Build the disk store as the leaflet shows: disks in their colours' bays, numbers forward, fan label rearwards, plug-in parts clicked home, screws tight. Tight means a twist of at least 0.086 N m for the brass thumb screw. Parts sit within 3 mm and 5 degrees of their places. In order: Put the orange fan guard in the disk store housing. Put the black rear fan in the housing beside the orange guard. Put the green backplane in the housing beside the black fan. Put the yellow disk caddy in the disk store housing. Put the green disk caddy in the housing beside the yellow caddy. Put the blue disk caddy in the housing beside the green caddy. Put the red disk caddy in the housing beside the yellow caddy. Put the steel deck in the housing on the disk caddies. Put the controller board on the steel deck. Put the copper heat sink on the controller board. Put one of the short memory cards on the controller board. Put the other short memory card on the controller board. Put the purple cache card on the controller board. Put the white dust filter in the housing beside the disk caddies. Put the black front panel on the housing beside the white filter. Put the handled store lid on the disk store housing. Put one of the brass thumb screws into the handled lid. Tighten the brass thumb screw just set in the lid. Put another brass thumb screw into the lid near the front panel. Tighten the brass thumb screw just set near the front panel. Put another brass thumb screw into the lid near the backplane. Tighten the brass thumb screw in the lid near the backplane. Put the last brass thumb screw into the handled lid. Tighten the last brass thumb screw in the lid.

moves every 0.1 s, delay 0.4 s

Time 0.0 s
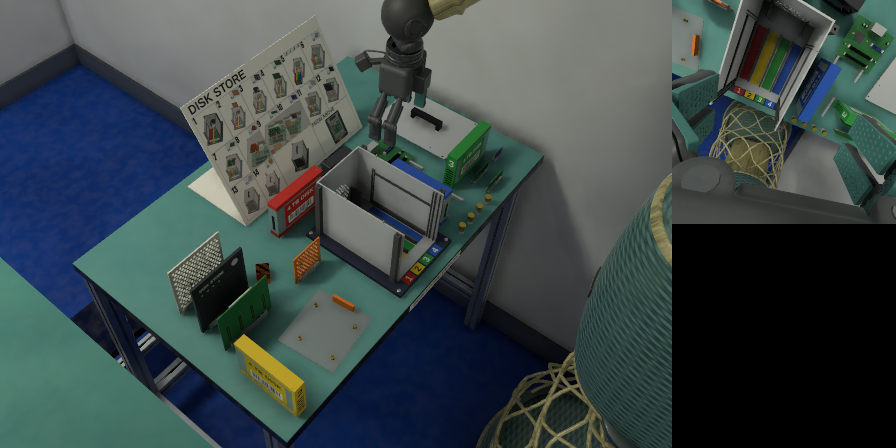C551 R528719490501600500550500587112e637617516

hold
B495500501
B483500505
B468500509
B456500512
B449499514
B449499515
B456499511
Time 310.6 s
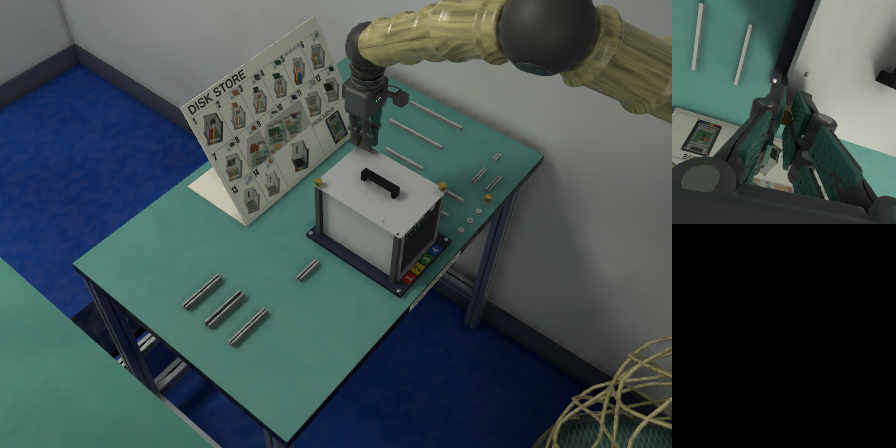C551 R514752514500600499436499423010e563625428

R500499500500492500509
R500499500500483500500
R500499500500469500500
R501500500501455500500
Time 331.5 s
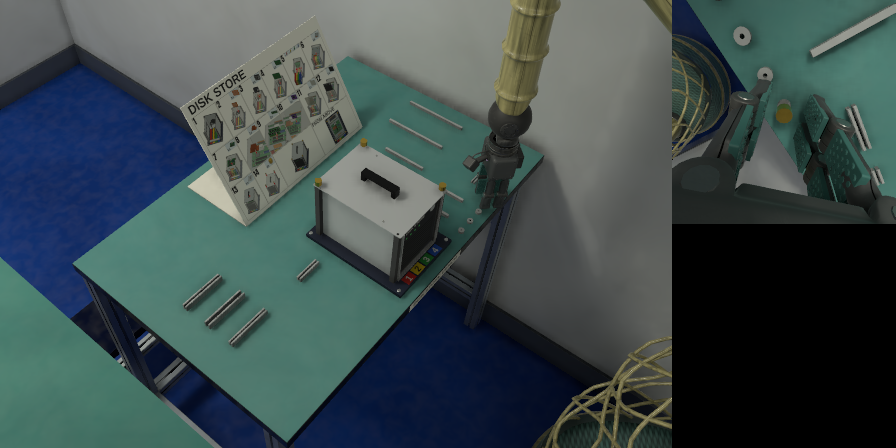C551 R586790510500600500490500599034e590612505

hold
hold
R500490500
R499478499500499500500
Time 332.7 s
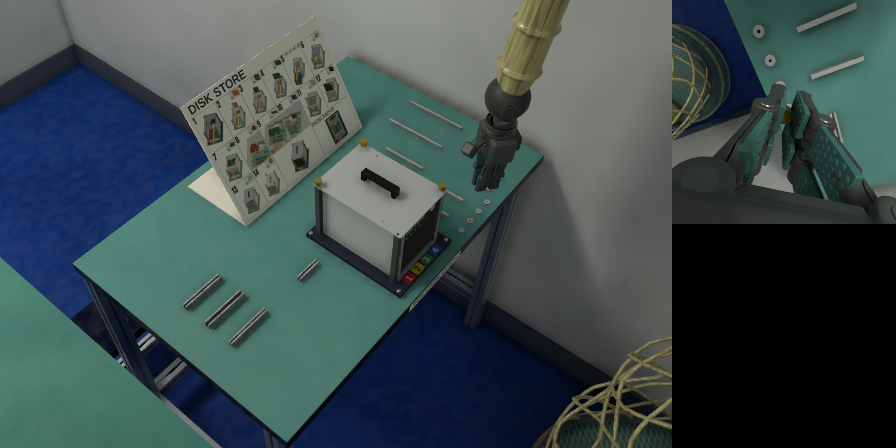C551 R581773504500600500476500597009e601596498

R475461475499483499500
R474464473499481499500
R470474470500478500500
R465485466500476500500
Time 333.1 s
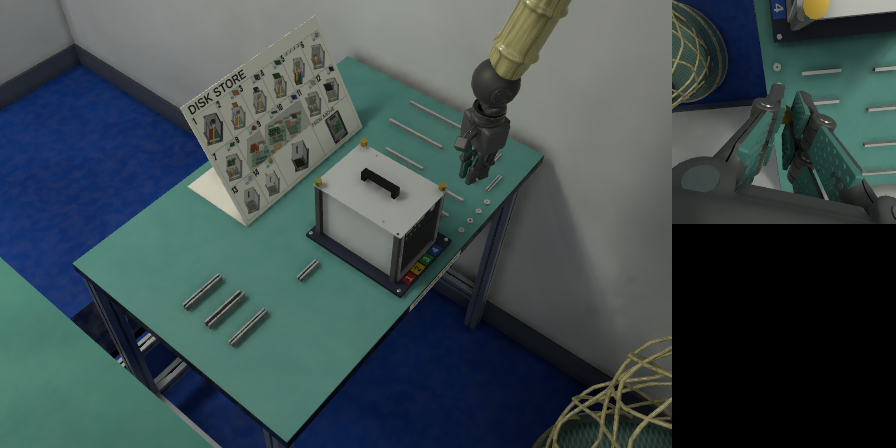C551 R570755494500600501452499587009e613584492

R463496463499474500500
R462503463499473500500
R463506464499474500500
R464507463499474501500
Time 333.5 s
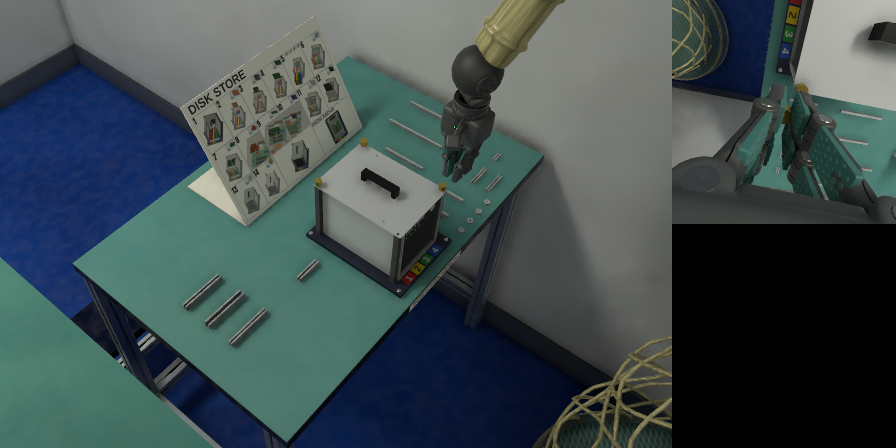C551 R556739480501600501425500566009e621580491

R466511464500475501500
R470515470500479501500
R481518481499487500500
R493517492499494500500e484514502
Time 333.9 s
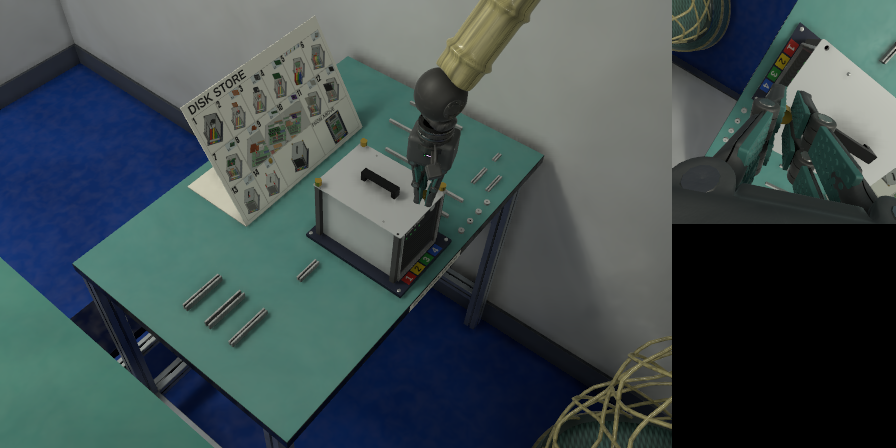C551 R540740464501600501405501532009e610586491

R499511499e493507502
Re498502500
hold
hold
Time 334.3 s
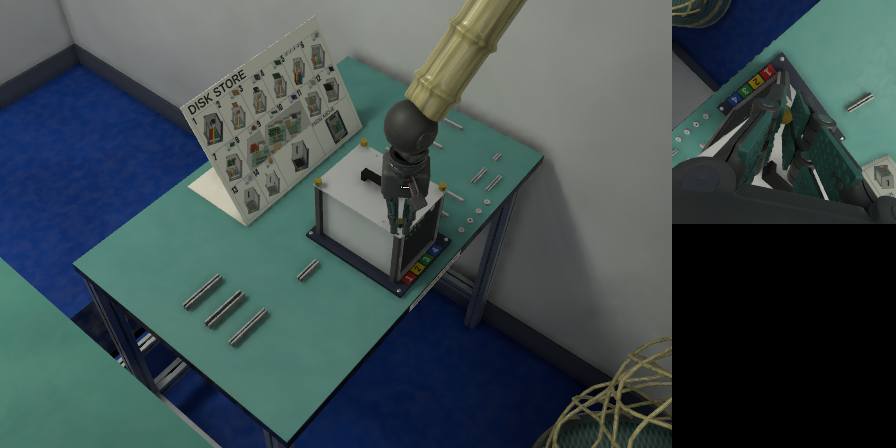C551 R529747453501600501400501506009e597595489

R501504500
R501507501
R501507501
R500507500500500501500
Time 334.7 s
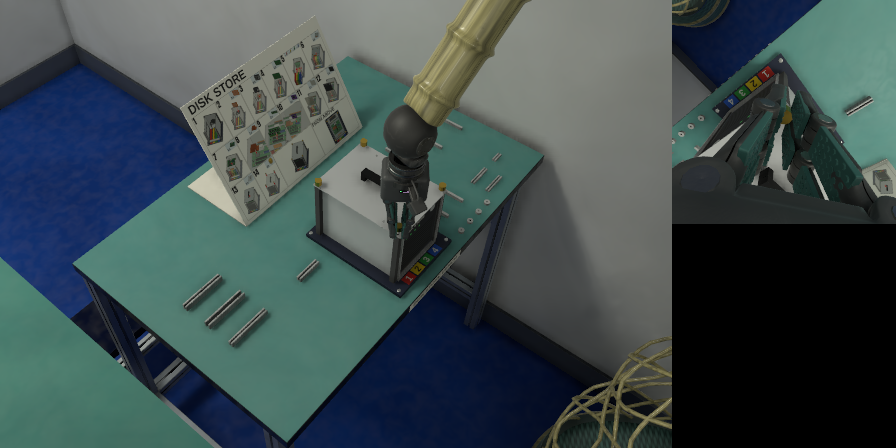C551 R529748453501600500400500505009e595596490

hold
hold
hold
hold
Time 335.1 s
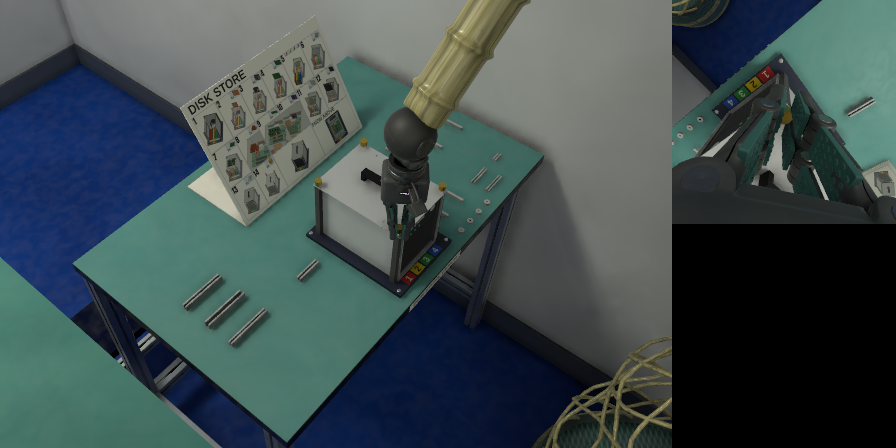C551 R529750453500600500400500505009e594597489

R500505500
R500504500
R500503500
R499502499
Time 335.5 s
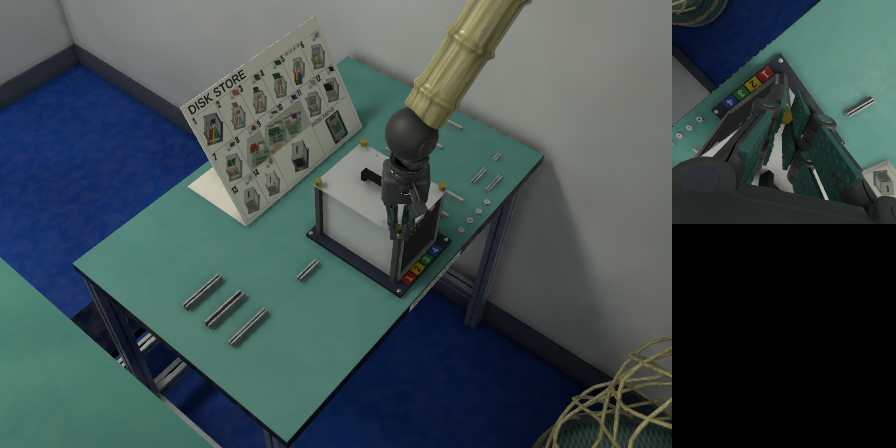C551 R529750453500600500400500505009e594597489

R499502500
R499502501
R500502501
R501502501
hold
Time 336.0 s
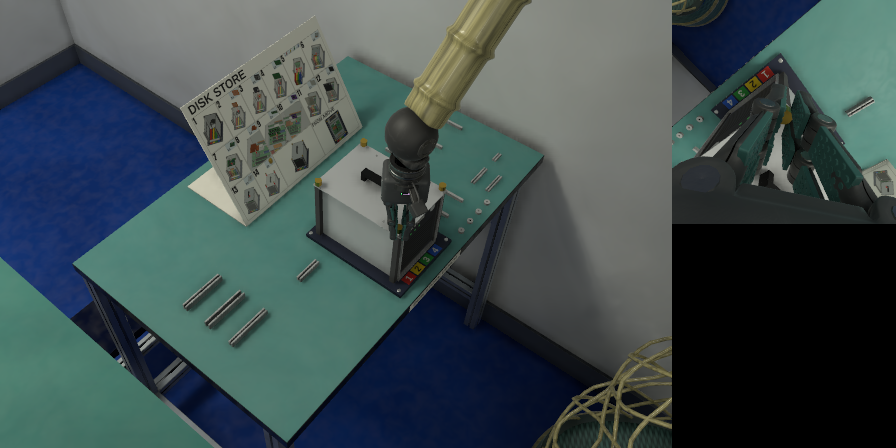C551 R529750453500600501400500505009e595597489

R499500500
R499501499
hold
R500502500
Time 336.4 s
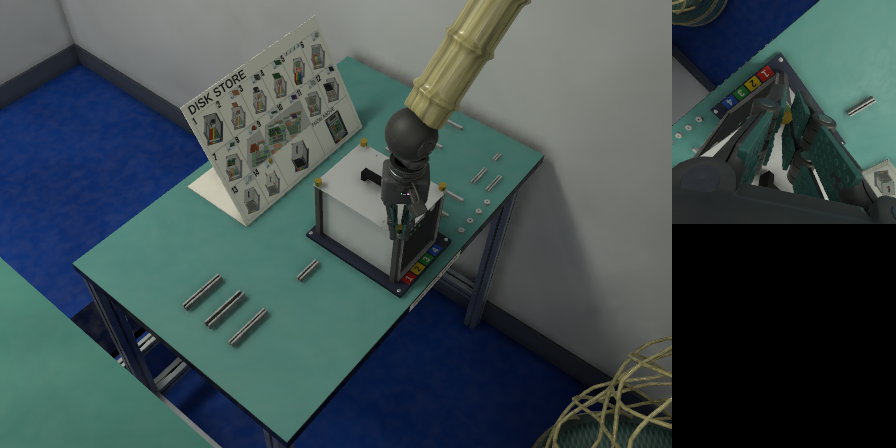C551 R529750454500600500400500505009e594597489

R500502500
R500502500
R500502500
R500503500
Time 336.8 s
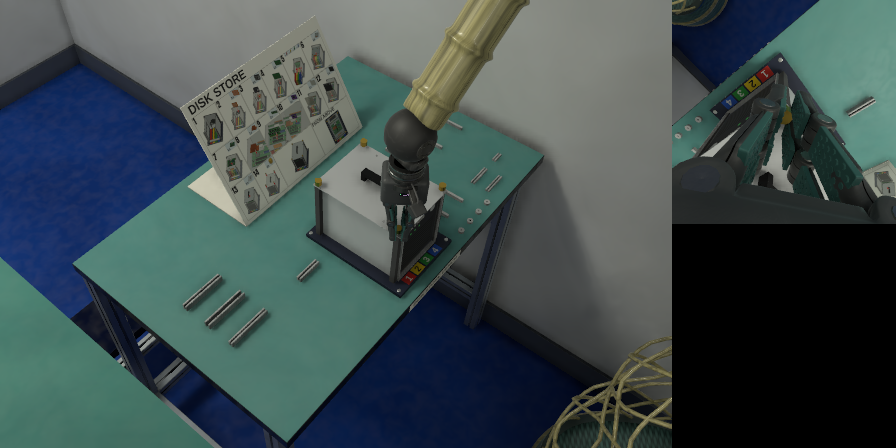C551 R529751454500600500400500505009e594597489

R500503500500500499500
hold
hold
R500502500
hold
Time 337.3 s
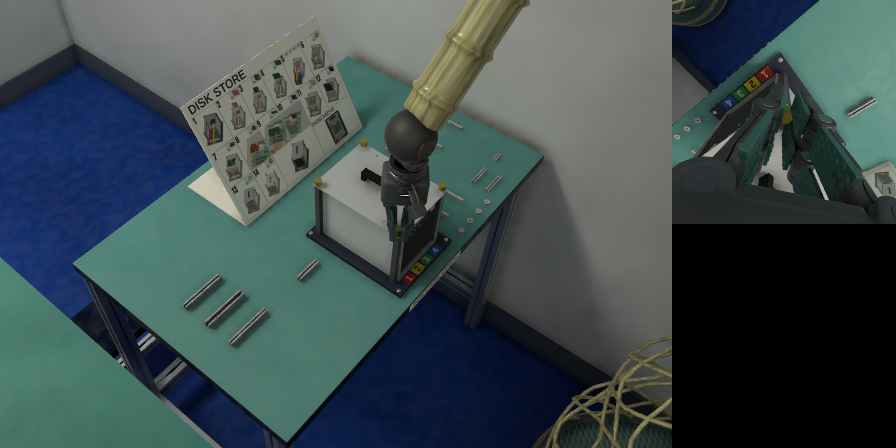C551 R529751454500600500400500505009e594597489

hold
R500500500
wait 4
R500500500500507500508
R500500500500517500500
R500500500500533500500
R500500499500547500500
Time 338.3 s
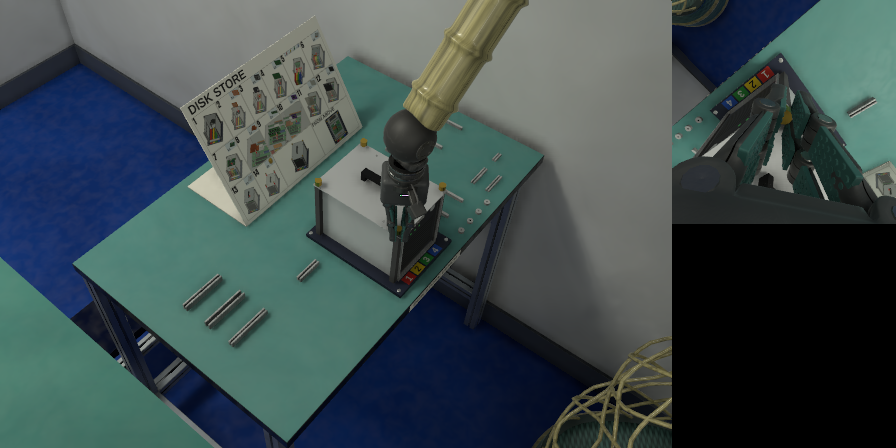C551 R529751454500600500400500505009e594598489

R500500499500553500500
R500500499500554500500
R500500500500554500500
R500500500501553500500
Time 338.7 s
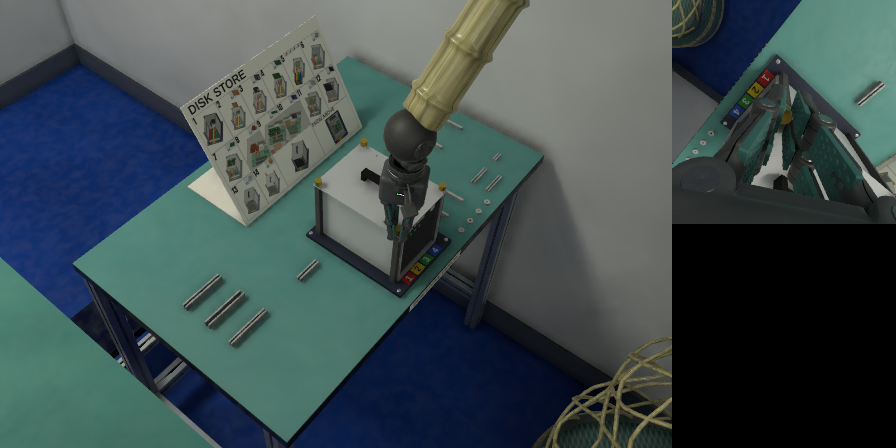C551 R529751454500600500403500523009e593595483

R500499500501553500500
R500499499500553500500
R500499499500553500500
R500499499500553500500
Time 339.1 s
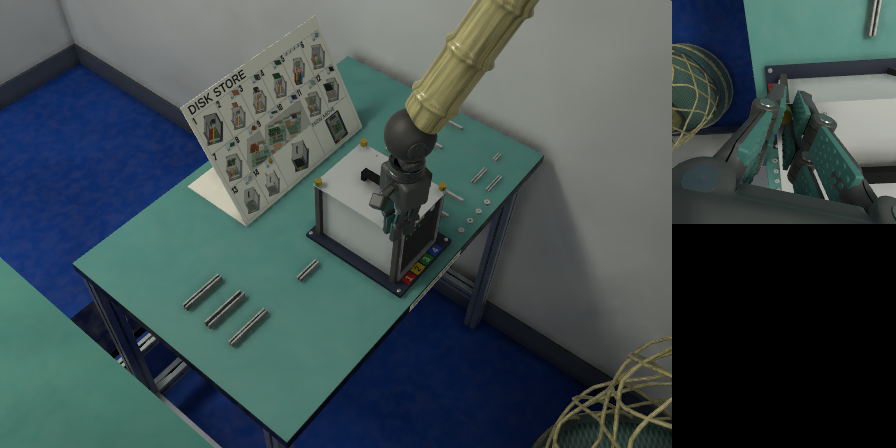C551 R529751454500600499458501591009e592591466

R500499499500554500500
R500499499500554500500
R500499499500553500500
R500499499500553500500
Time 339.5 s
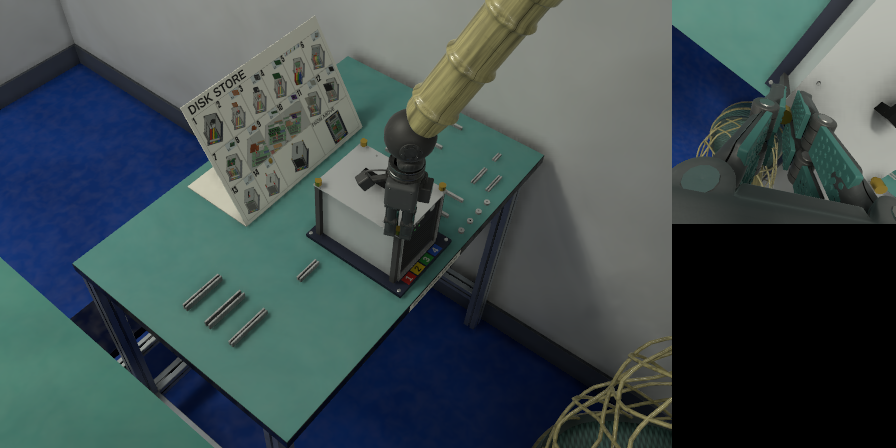C551 R529751454500600500536500593010e591590449

R500499499500550500500
R500499499500547500500e499506475
R500499499500547500500e500502491
R500499499500547500500e500500499
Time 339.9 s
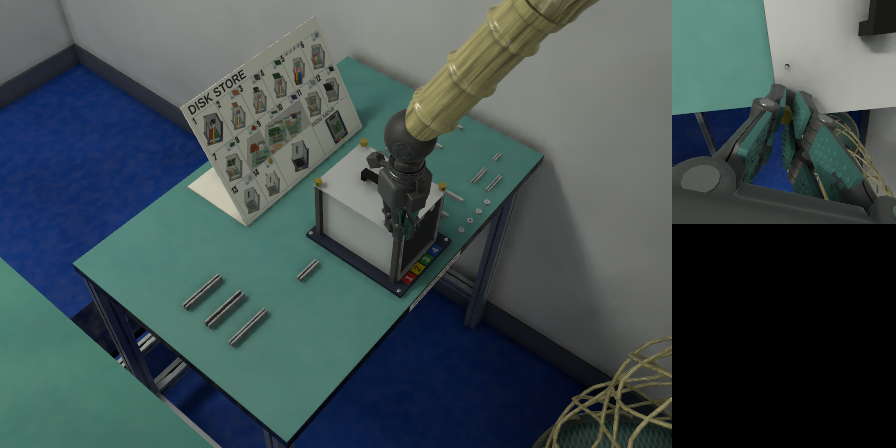C551 R529751454500600500593500537010e590591432

R500499499500540500500e500499504
R500499499500527500500e501498507
R500499499499515500500
hold
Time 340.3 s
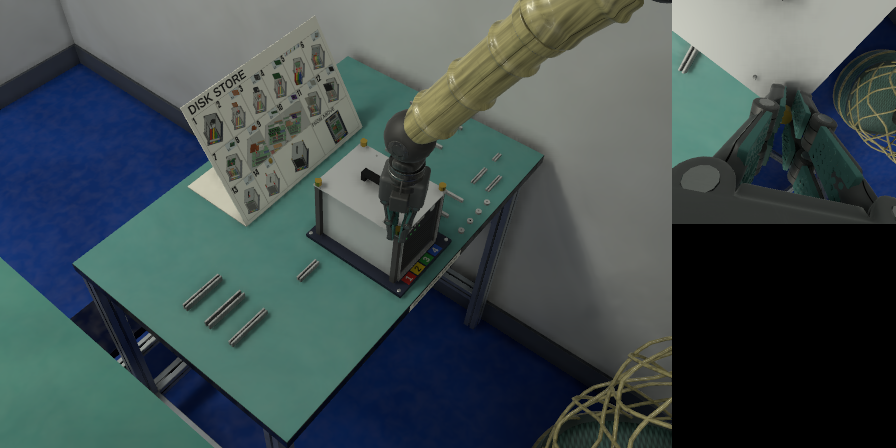C551 R529751454500600500593500464010e589594421

R500499499500501500500
hold
hold
R500500500500500500500
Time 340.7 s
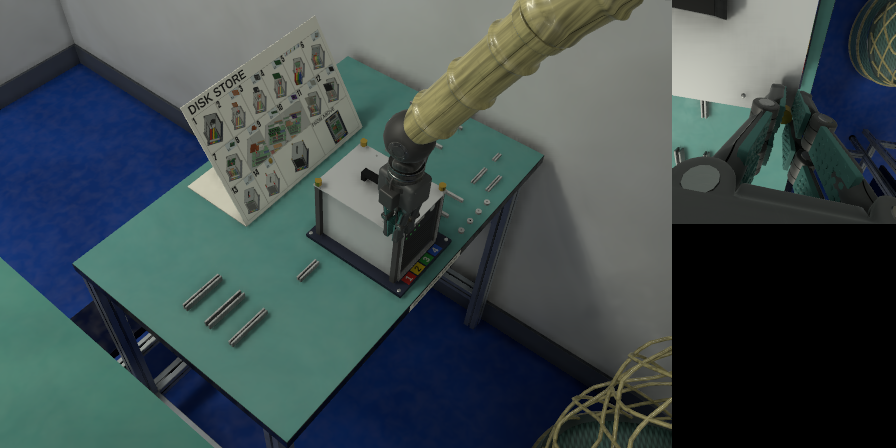C551 R529751454500600500569500427010e589594422

hold
hold
hold
R500499499500491500510
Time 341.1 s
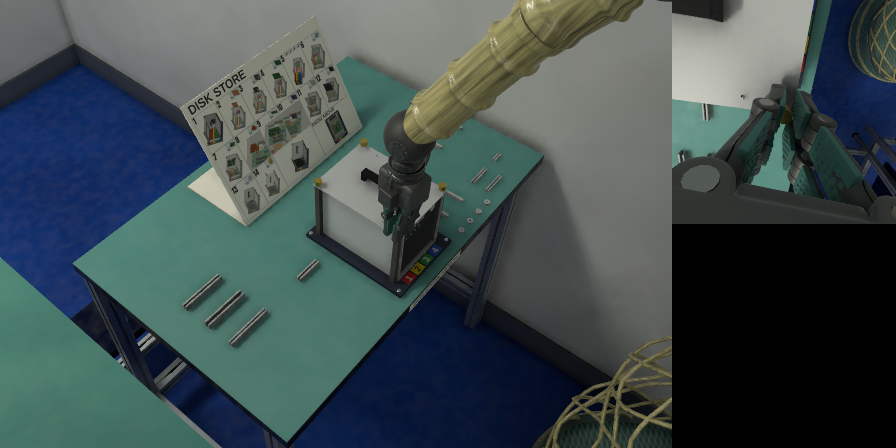C551 R529751454500600500567500426010e589594422

R500499499500482500500
R500499500500467500500
R500500500500454500500
R500500500500447500500
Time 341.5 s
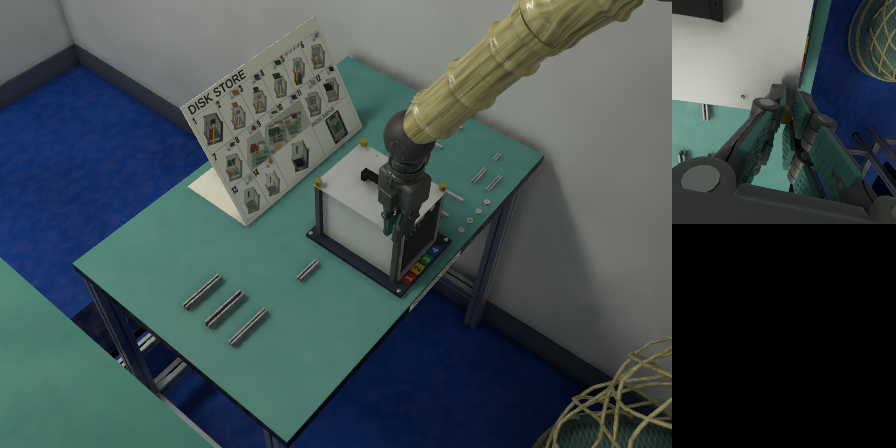C551 R529751454500600500568500427010e589594422

R501500500500446500500
R500500500500447500500
R500500500500447500500e502498541
R500500500500446500500
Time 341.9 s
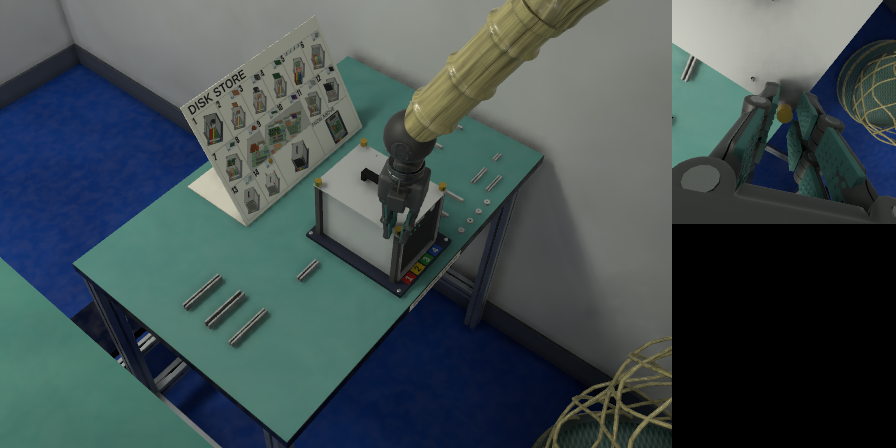C551 R529751454500600500597500474020e590591432

R500500500500446500500
R500500500501447500500
R500500500501447500500
R501500499500447500500e503507543
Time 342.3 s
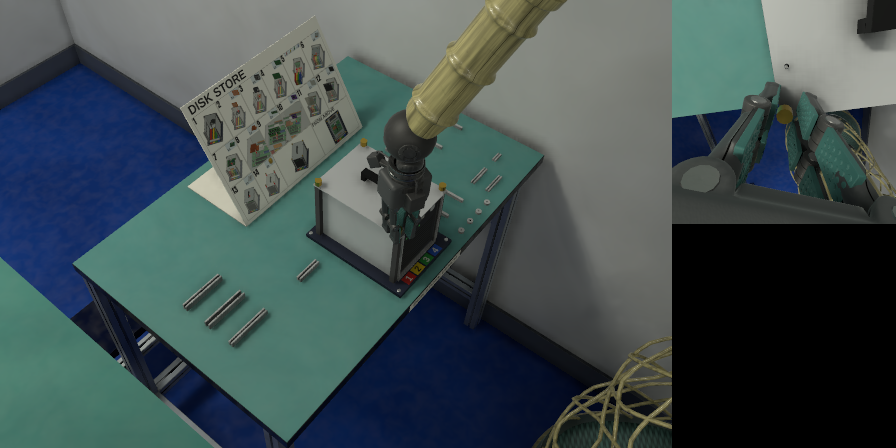C551 R529751454500600500585500553020e591590449

R500500500500447500500
R500500501500446500500
R500499499500446500500
R500499499501447500500e504516543
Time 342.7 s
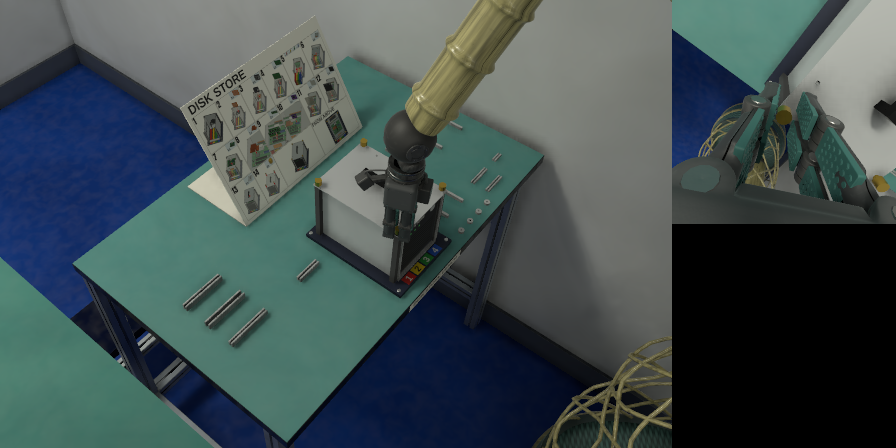C551 R529751454500600500519500598020e592591465

R501500500501447500500
R500501501500447500500
R500500500500449500500
R500500499500463500500
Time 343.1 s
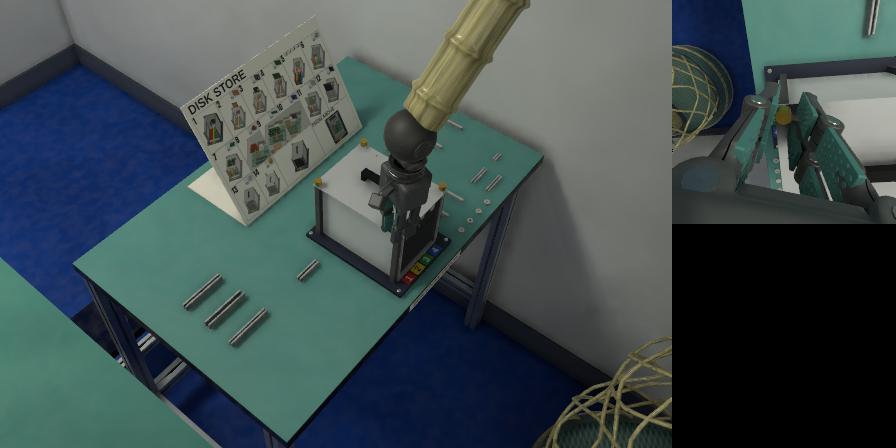C551 R529751454500600500450500587020e593595483

R500500499500480500489
R500499499500498500500
R501500499500514500500
R500499500500533500500e498487479
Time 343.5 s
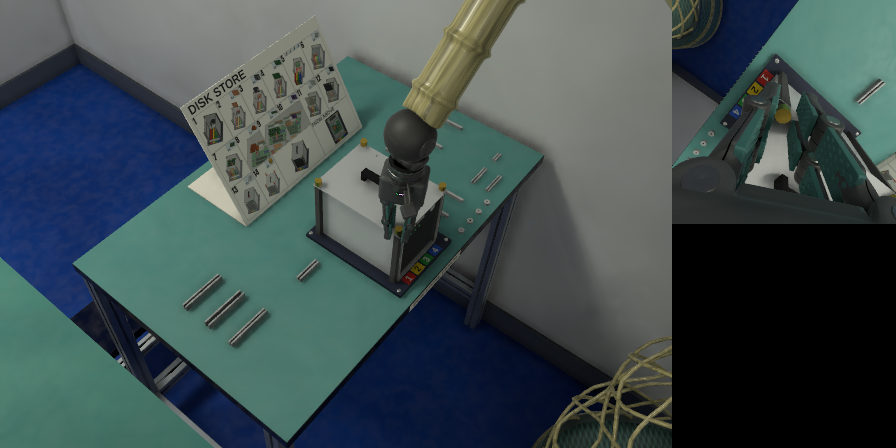C551 R529751454500600500402500518020e595604501

R500499500500547500500
R500499500500553500500
R500499499500554500500
R500499499500554500500e497484458
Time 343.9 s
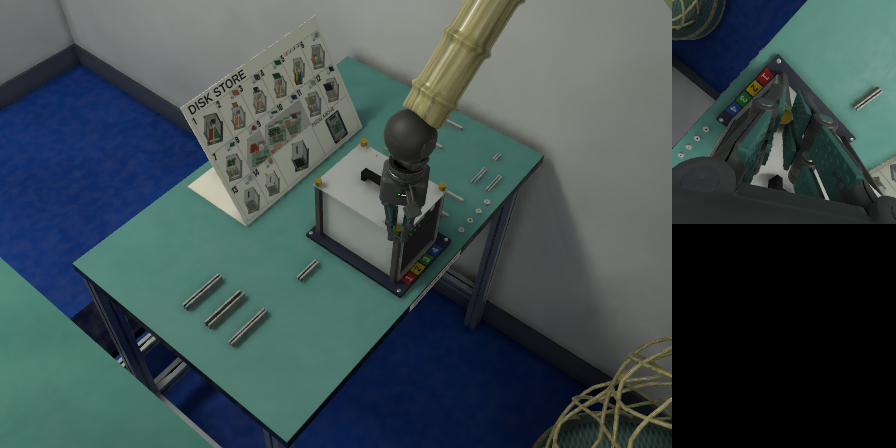C551 R529751454500600500401500517010e595604502

R500499500500554500500
R500499500500554500500
R500499500501553500500
R500499499501553500500
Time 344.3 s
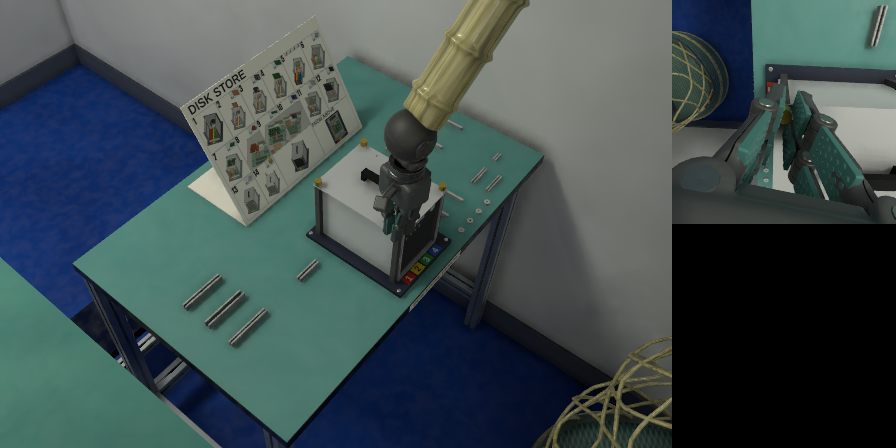C551 R529751454500600499440500580010e593597487

R500499499500554500500e498495463
R500499500500554500500
R500499500500553500500
R500499500500553500500
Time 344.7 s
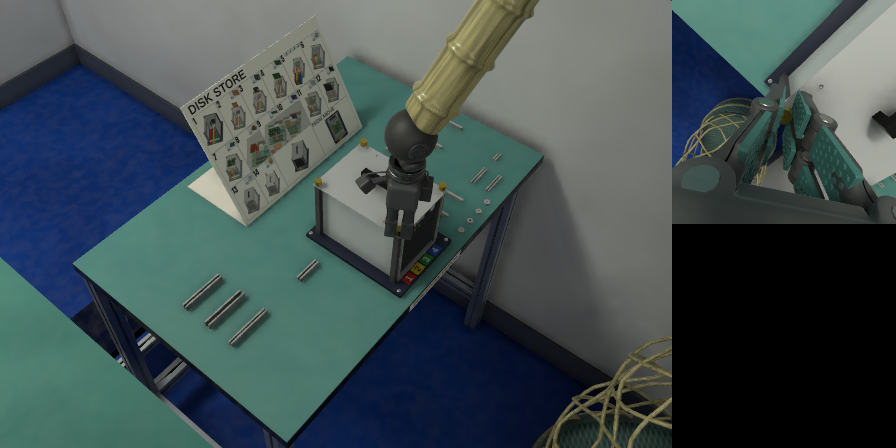C551 R529751454500600500527500596010e592591469

R500499499500553500500
R500499500500553500500
R500499499500553500500
R500499499500553500500
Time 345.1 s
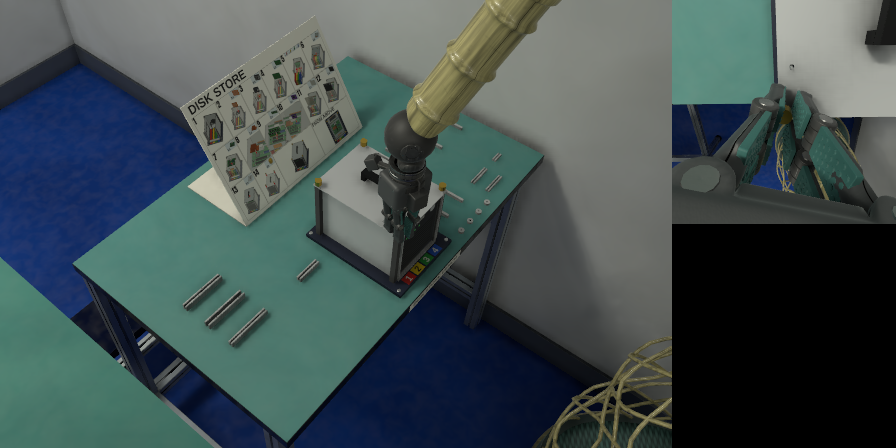C551 R529751454500600500589500546010e591590453

R500499499500551500500e498507462
R500499499500537499500
R500499500500521500500
R500499500501509500500
